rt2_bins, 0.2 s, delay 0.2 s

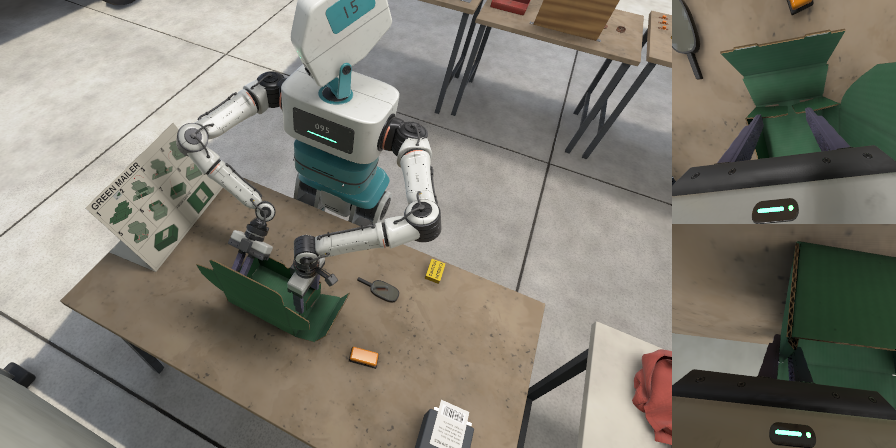R 563 -83 51, 81 1 -59, -1 100 1, 14. L 497 150 88, 1 0 -100, 100 0 1, 80. Base. Camera 981 451 1220, -55 -25 -80, -47 88 4

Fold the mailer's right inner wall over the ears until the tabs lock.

0 129 126 128 129 123 127 239 128 128 128 128 128 128 96 128 128 128
